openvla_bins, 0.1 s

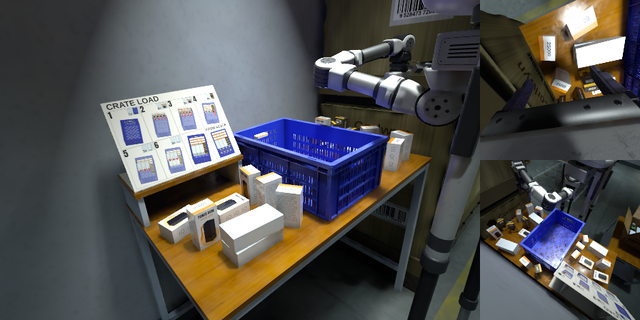R 652 -248 1087, 9 92 38, -85 27 -45, 110. Base. Camera 1327, -9 -92 -39

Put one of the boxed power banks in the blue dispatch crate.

128 128 128 128 128 128 255 140 119 133
